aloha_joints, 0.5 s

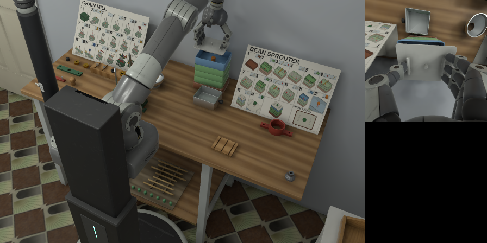R joints 10 53 21 53 -42 92 -117, 778 0 263, 0 3 -100, -10 99 3, 91, tips 0 -59 176, 30 54 178, 0 56 178, -30 54 178. Torso joints 817. Base. Camera -669 -621 1282, 63 33 -70, 48 -87 2
[0.175, 0.924, 0.366, 0.917, -0.740, 1.603, -2.039, 0.60, 0.000, -0.059, 0.176, 0.030, 0.054, 0.178, 0.000, 0.056, 0.178, -0.030, 0.054, 0.178, 0.817, 0.000, 0.000, 0.000]

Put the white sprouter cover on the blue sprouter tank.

[0.175, 1.016, 0.342, 0.791, -0.767, 1.642, -2.110, 0.50, 0.000, -0.048, 0.176, 0.030, 0.049, 0.178, 0.000, 0.050, 0.178, -0.030, 0.048, 0.178, 0.817, 0.000, 0.000, 0.000]
